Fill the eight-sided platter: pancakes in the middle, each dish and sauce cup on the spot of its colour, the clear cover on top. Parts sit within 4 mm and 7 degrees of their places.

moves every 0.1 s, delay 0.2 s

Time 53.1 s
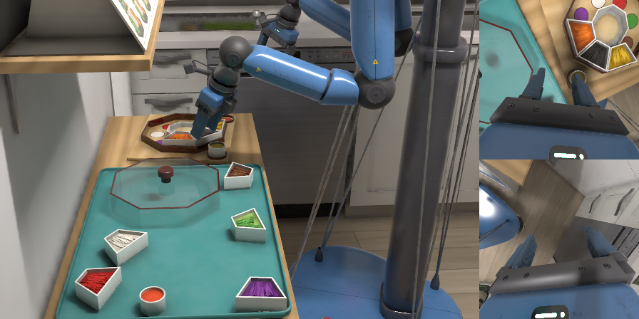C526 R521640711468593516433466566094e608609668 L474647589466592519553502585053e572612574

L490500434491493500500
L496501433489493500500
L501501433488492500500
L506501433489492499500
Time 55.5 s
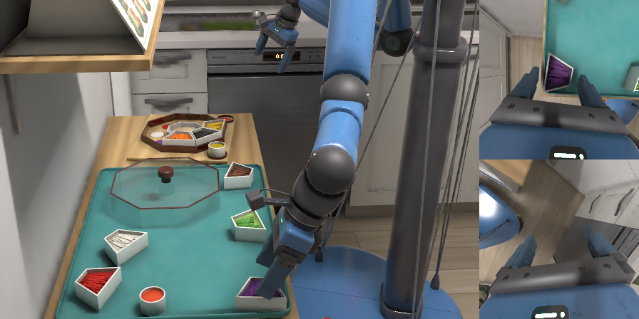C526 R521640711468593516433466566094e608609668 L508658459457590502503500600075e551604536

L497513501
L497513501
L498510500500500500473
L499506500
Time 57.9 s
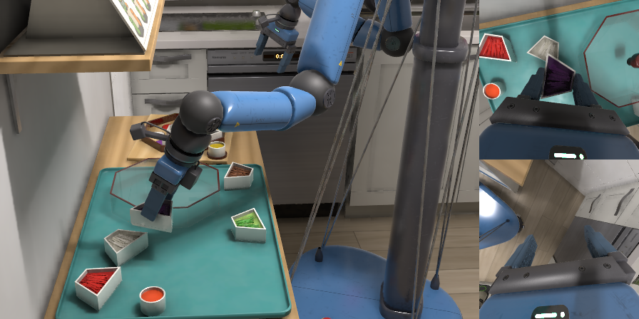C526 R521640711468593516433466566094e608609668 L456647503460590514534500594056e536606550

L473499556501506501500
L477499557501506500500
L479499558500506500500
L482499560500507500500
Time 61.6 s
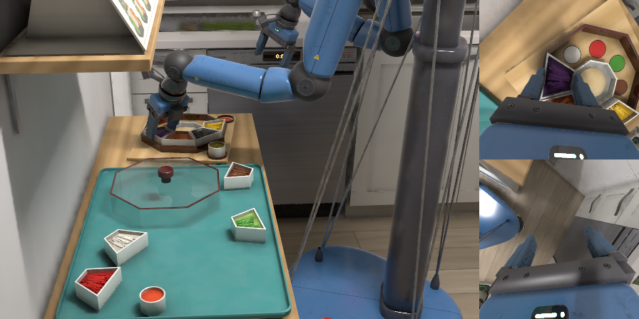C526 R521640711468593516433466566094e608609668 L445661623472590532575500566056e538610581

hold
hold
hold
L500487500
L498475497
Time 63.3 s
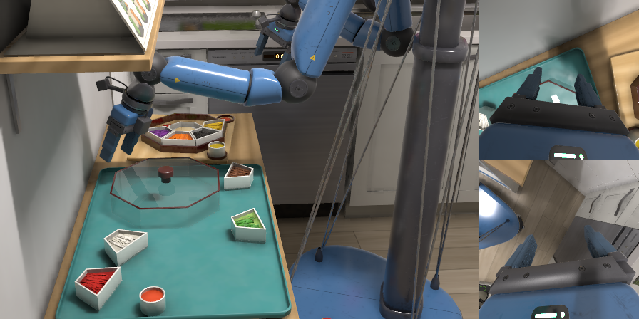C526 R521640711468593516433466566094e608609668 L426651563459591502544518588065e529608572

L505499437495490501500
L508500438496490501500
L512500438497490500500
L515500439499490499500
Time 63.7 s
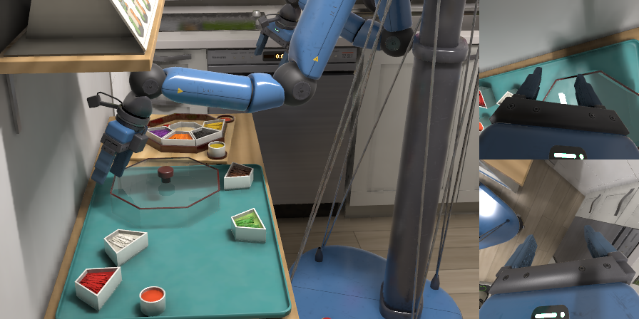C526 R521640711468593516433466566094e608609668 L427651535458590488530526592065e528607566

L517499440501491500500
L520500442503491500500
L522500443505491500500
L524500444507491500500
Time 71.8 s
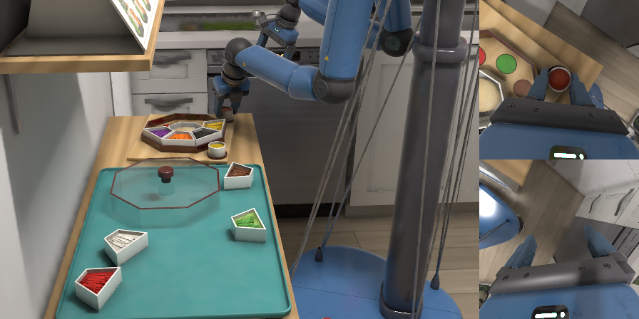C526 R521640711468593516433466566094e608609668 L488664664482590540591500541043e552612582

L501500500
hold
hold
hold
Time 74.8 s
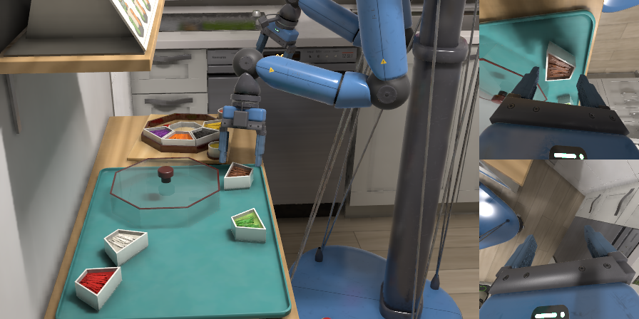C526 R521640711468593516433466566094e608609668 L499658568492593464597500478075e580610569

L500513497
L500511498500500500473
L499506499
hold
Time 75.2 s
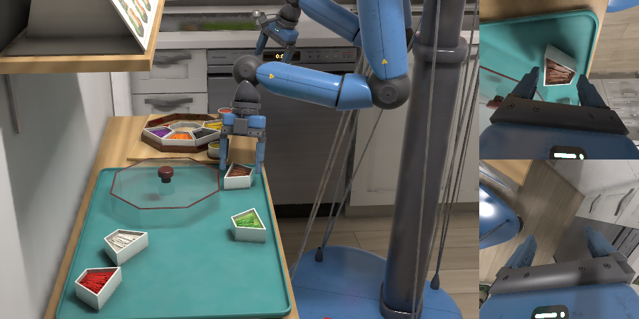C526 R521640711468593516433466566094e608609668 L499663567492593464597500478075e581610569

hold
hold
hold
L500497501
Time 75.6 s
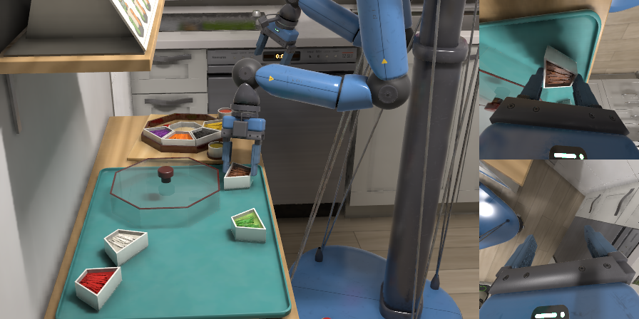C526 R521640711468593516433466566094e608609668 L498664567492593464597500478056e581610569

L500487502
L499475506
L495468521500502500500
L491466537500506500500
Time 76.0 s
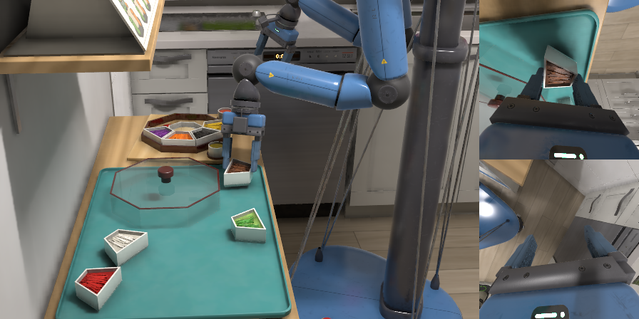C526 R521640711468593516433466566094e608609668 L498661568492593464597500478056e581610569

L487476549500512500500
L484488555500519500500
L483495556500525499500
L483499553500530499500
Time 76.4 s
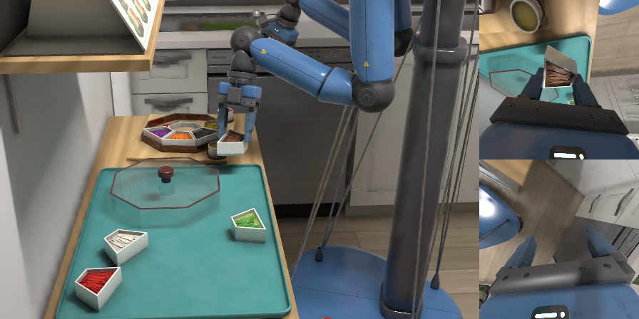C526 R521640711468593516433466566094e608609668 L494648585486593465594500465056e572612568

L484500549501534500500
L485500546501536500500
L486500543501537500500
L486500541501537500500
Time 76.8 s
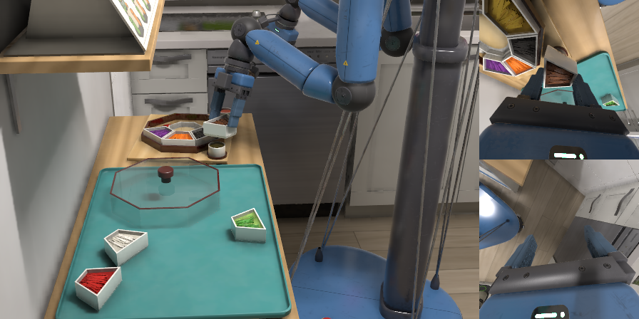C526 R521640711468593516433466566094e608609668 L487647607473593475568500426056e562613572

L488501538500538500500
L489500536500538500500
L490500535501538500500
L491500533501538500500
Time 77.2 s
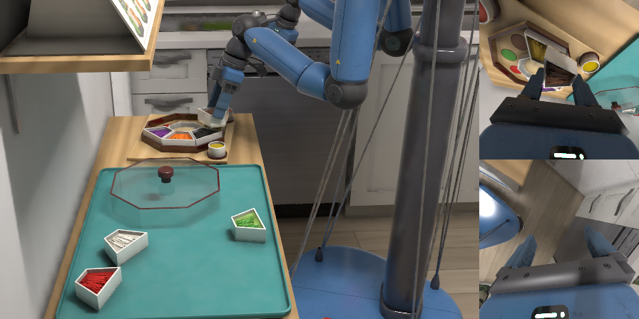C526 R521640711468593516433466566094e608609668 L481648625464593493517499402056e559613575

L492501531500538500500
L493501529500537501500
L494501527501535501500
L495502524500532500500
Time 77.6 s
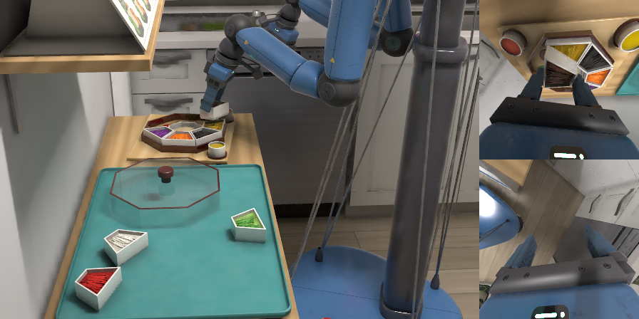C526 R521640711468593516433466566094e608609668 L478648638466593512467500406056e555613578

L497503517500524500500
L499503509500514500500
L500503503500506500500
L500505501
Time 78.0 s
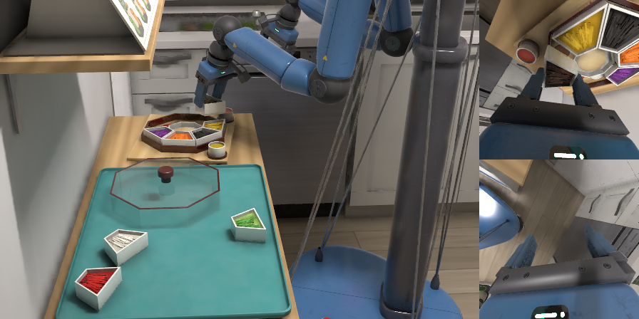C526 R521641711468593516433466566094e608609668 L475649648475593527427500432056e550612582

hold
hold
hold
L499508499
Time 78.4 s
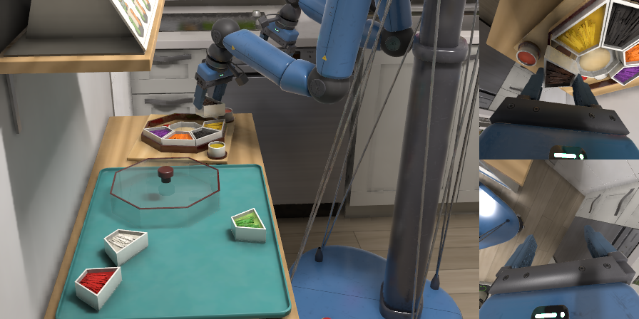C526 R521640711468593516433466566094e608609668 L475651649476593528425500434056e550612583

L499515499
L499517499
L500515499
L501513499
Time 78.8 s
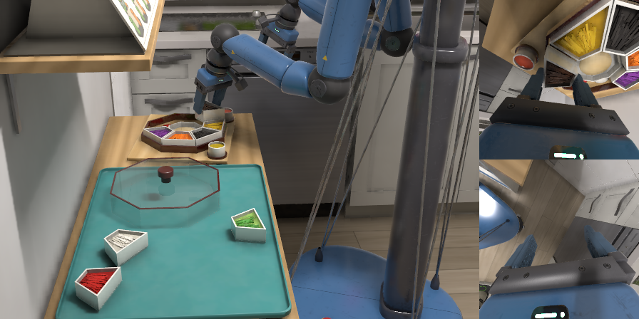C526 R521640711468593516433466566094e608609668 L475655649476593528425500434056e550612582

L501511499
L500507499
L500504499500500500510
L500502500500500500509
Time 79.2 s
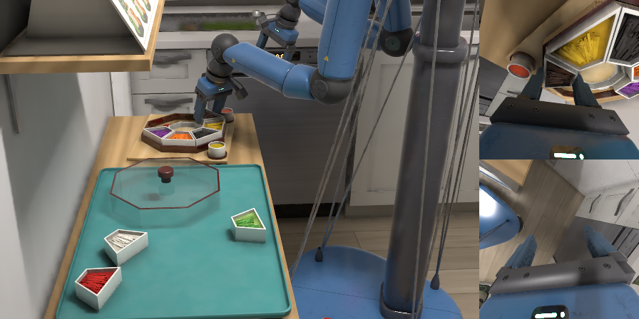C526 R521640711468593516433466566094e608609668 L475661648476593527425500434056e551612582

hold
hold
hold
hold
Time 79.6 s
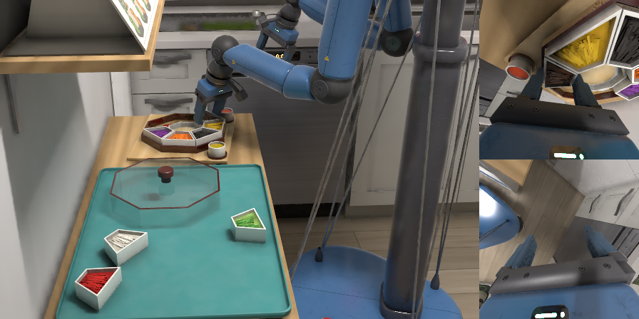C526 R521640711468593516433466566094e608609668 L475662648476593527425500434062e551612581

hold
hold
L501486500
L501474496500501500500
L501476476498503500500
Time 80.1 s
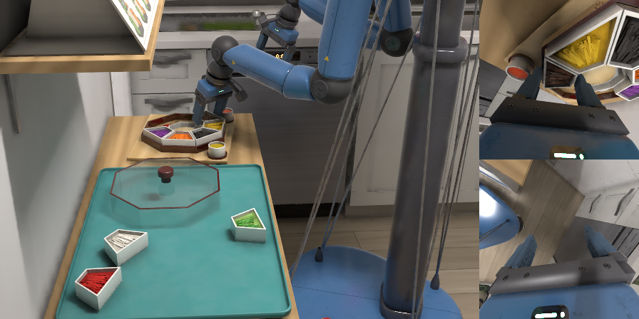C526 R521640711468593516433466566094e608609668 L475662648476593527425500434065e551612581

L503484453495505499510
L504491440494505499500
L503496436494505501500
L503500435493506502500
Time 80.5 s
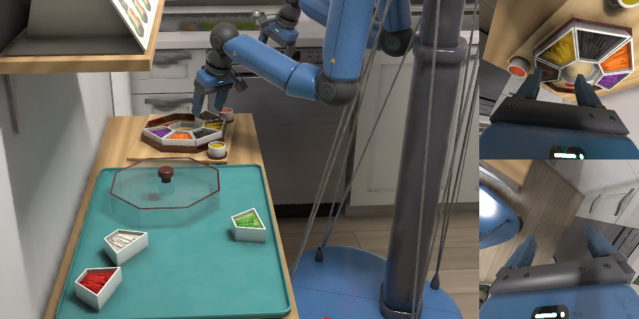C526 R521641711468593516433466566094e608609668 L476652638477594525422498438065e554613578

L503501436492506502500
L504501436492505502500
L505501435492504502500
L506501435492504502500
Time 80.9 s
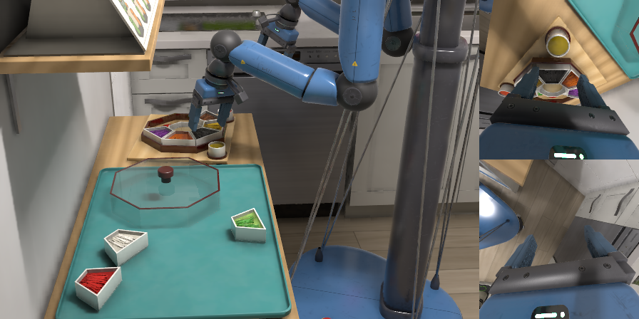C526 R521640711468593516433466566094e608609668 L477651607477596517416490446075e564613573

L507501436492505501500
L510501436492505499500
L512501436492504498500
L514501437493505496500
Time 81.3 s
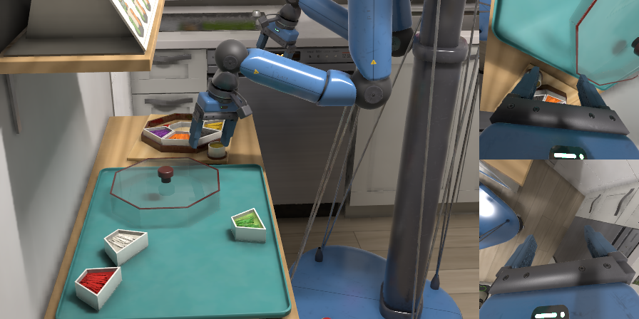C526 R521640711468593516433466566094e608609668 L480652582476597510414484452075e572612574

L517501437495505494500
L519501438496505492500
L521501439497505491500
L523503440498506491500
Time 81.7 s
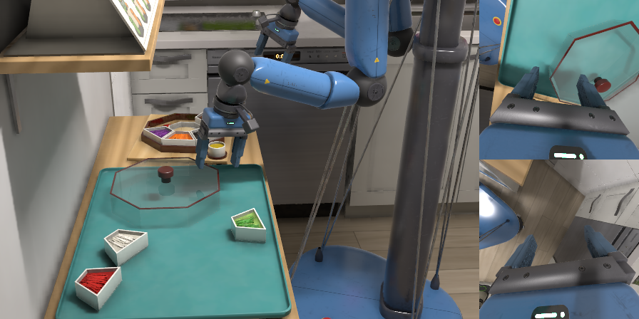C526 R521640711468593516433466566094e608609668 L487652552483599503409486461075e570612578

L524505441498506492500
L523510444498506493500
L521514451498505494500
L515514467498503496500
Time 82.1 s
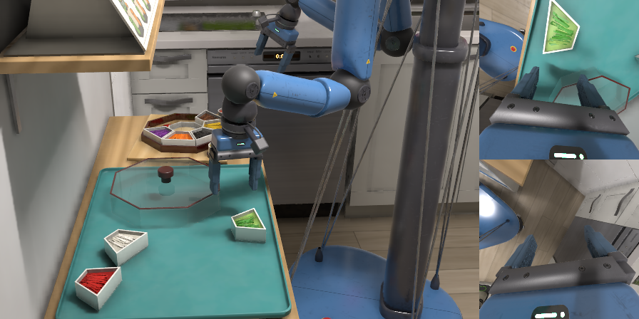C526 R521640711468593516433466566094e608609668 L496653526495600502405496470075e560613576

L508512482498502498500
L504508492
hold
hold
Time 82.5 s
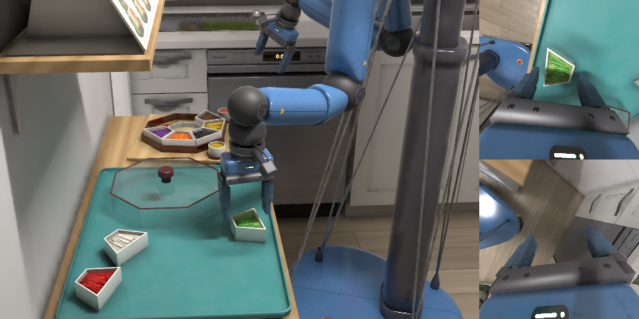C526 R521640711468593516433466566094e608609668 L502659514500600500403500474075e556613571

hold
L500506500
L500513500
L500514500
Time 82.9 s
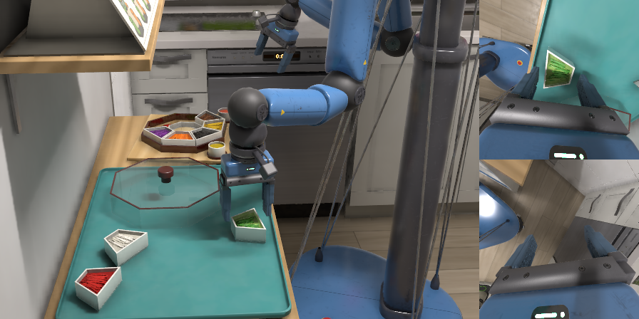C526 R521640711468593516433466566094e608609668 L502659513500600500403500474075e556613571

L500510500500500500473
L501505500
hold
L500500500
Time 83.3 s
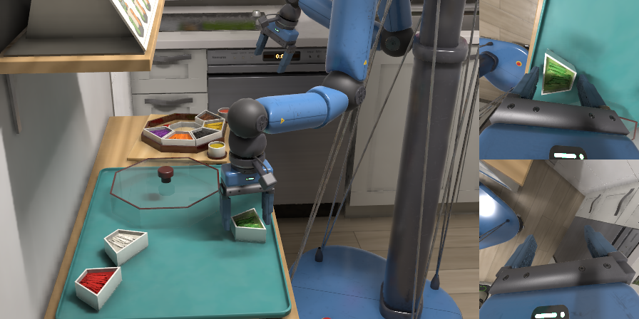C526 R521640711468593516433466566094e608609668 L502664513500600500403500474075e556613572

hold
hold
L500498501
L500487503
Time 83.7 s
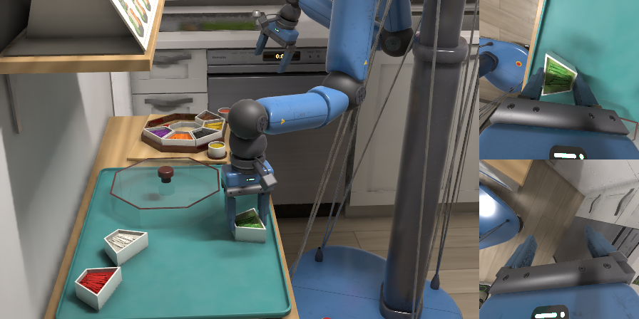C526 R521640711468593516433466566094e608609668 L502665513500600500403500474056e556613572

L499475508
L498469525
L497469542500499500500
L495476554500498500500
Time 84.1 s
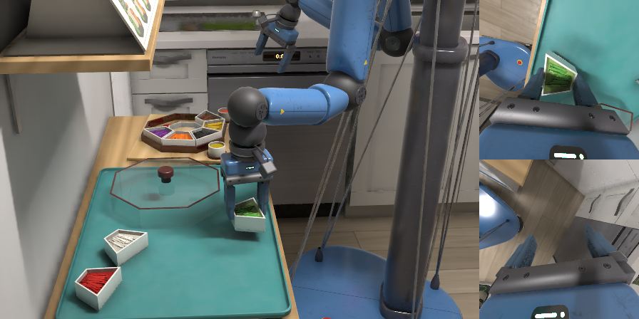C526 R521640711468593516433466566094e608609668 L502658516500600500403500474056e557613572

L494485559501497500500
L494494561501495500500
L493499562501494500500
L490500561501492500500
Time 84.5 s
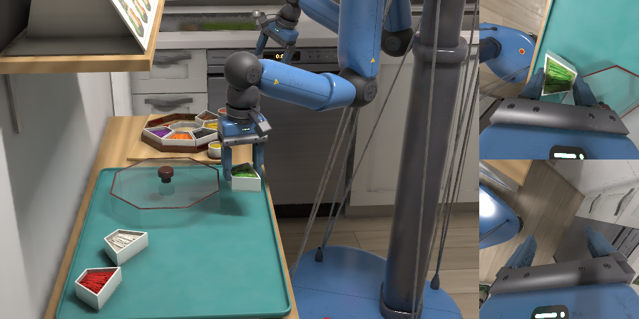C526 R521641711468593516433466566094e608609668 L499649540500600499404500471056e565613578

L488500561501490500500
L486500561501488500500
L483500560501486500500
L480500559502485501500
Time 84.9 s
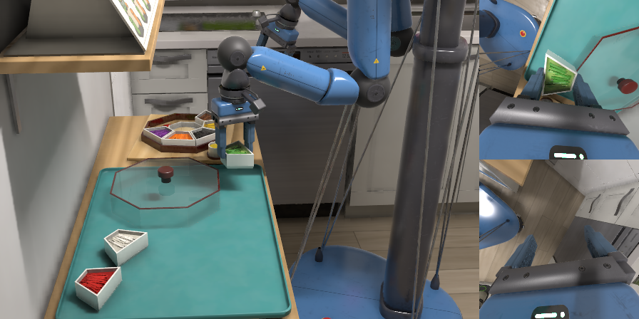C526 R521640711468593516433466566094e608609668 L496649563500600499408500461056e571612577

L478501559502484501500
L477500558501482500500
L477500558501481500500
L476500558501481500500
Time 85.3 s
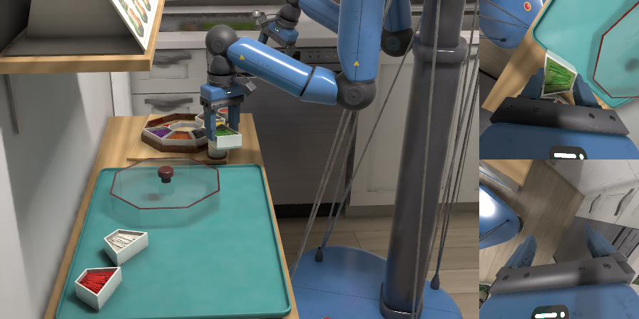C526 R521640711468593516433466566094e608609668 L486649592500600499421499439056e563613574

L476499558501480500500
L476499557501479500500
L476500557501478500500
L477500557501478500500
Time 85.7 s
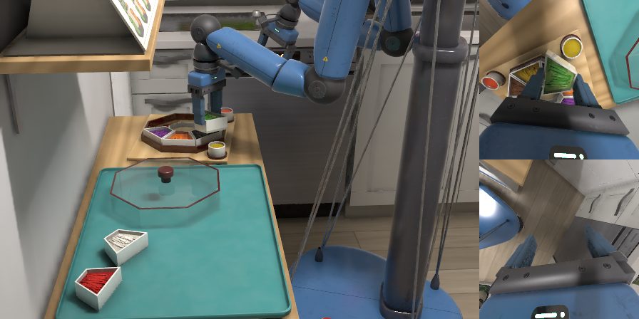C526 R521640711468593516433466566094e608609668 L476649617500600500443500418056e547612581

L478500557500477500500
L479501554500477500500
L481502549501479501500
L486503535501485501500
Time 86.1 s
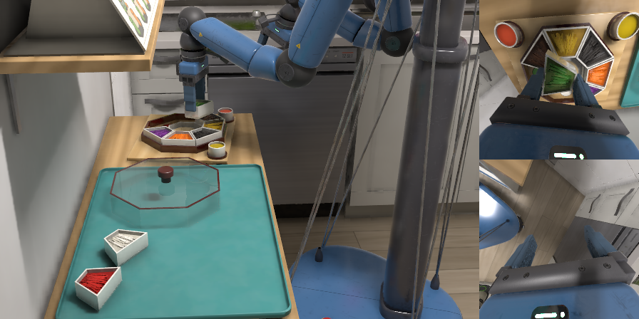C526 R521640711468593516433466566094e608609668 L467649642501600499473499404056e532606594

L492503520501491500500
L496505509501495500500
L498505503
L499503500
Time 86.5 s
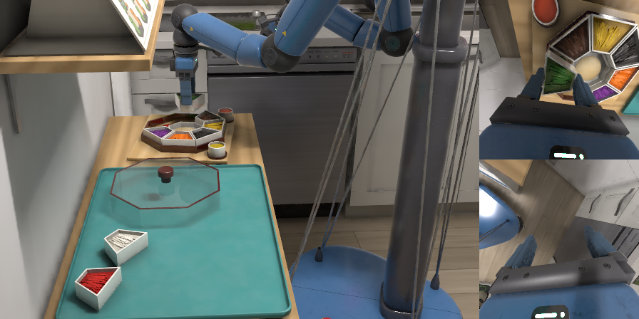C526 R521641711468593516433466566094e608609668 L462651655501600500492500400056e523600604

hold
hold
hold
L501501499500500501500
L501504499
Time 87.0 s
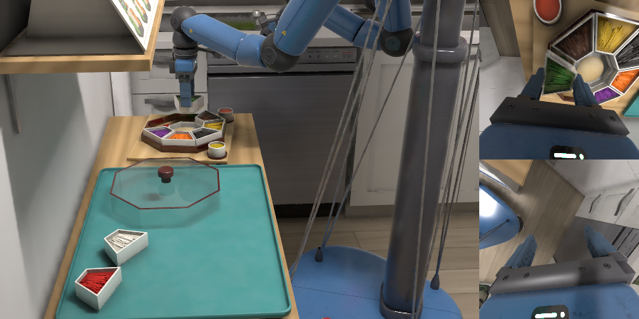C526 R521640711468593516433466566094e608609668 L461652655500600500493500400056e523600604

L500508498
L500511498
L500513498
L500514499
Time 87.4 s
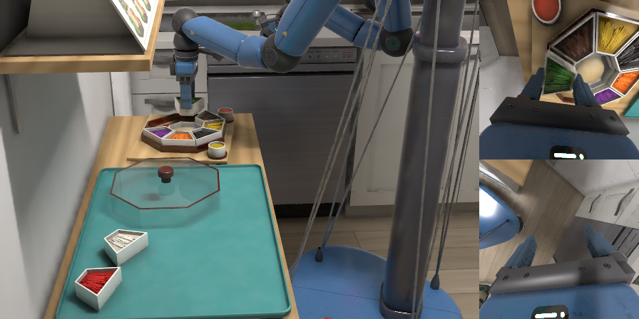C526 R521640711468593516433466566094e608609668 L462654655499600500493500400056e523600604

L501513500
L502511500
L501508500
L500505500500500500510
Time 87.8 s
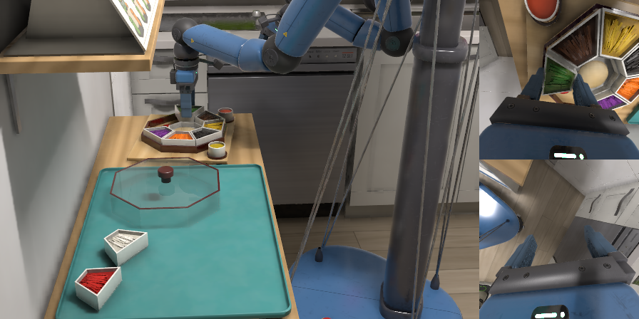C526 R521640711468593516433466566094e608609668 L462660654500600500493500400056e524601603

L500502500500500500509
hold
hold
hold
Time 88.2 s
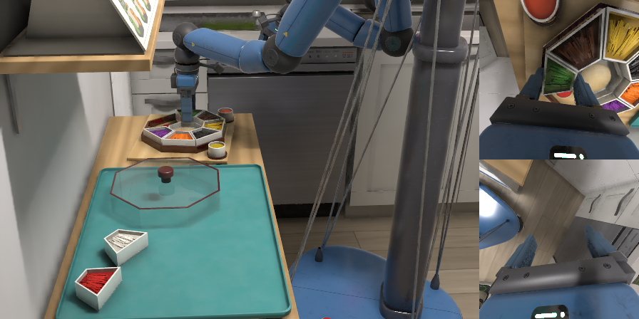C526 R521640711468593516433466566094e608609668 L462663654500600500493500400066e524601603

hold
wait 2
L500485500
L498472497500499501500
L486471484499495503500
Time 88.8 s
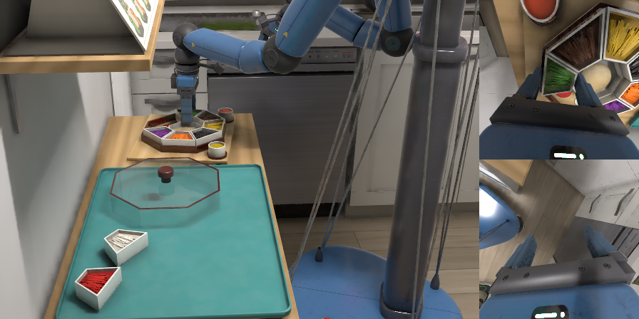C526 R521640711468593516433466566094e608609668 L462662654500600500493500400065e524601603

L472476469499491504510
L463485458501489507500
L460494451503488511500
L463499447504489513500
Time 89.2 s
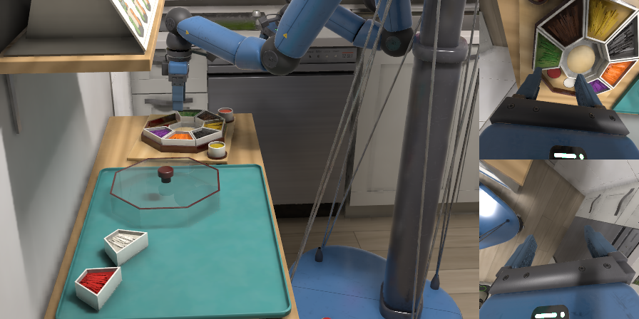C526 R521640711468593516433466566094e608609668 L454650645494600500502500400065e523601601

L465498445505489513500
L469498444505489513500
L472499443505490513500
L475499441505490512500
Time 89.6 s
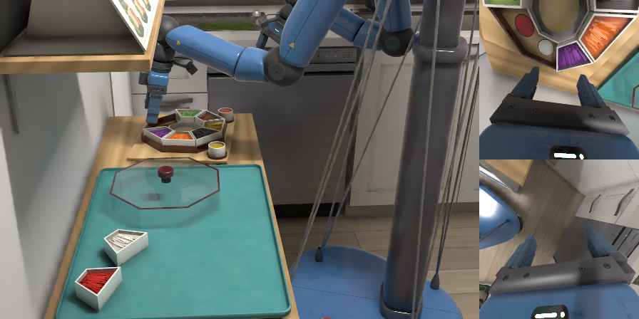C526 R521640711468593516433466566094e608609668 L439650625478598503517507402075e524605590

L479499439504490510500
L483499437502490508500
L487500436500490505500
L491499436498490502500
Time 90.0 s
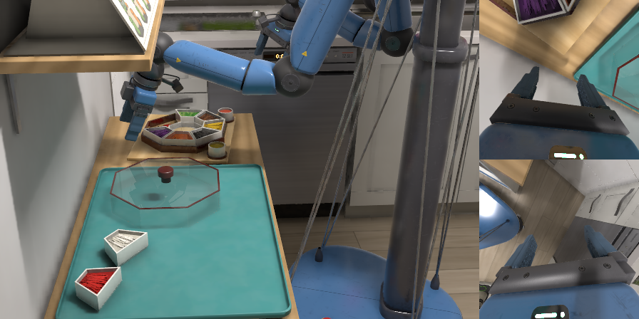C526 R521640711468593516433466566094e608609668 L428649599461592506530519406075e529607580

L495499435497489500500
L499500434496489498500
L503500434496488497500
L507500434495488495500
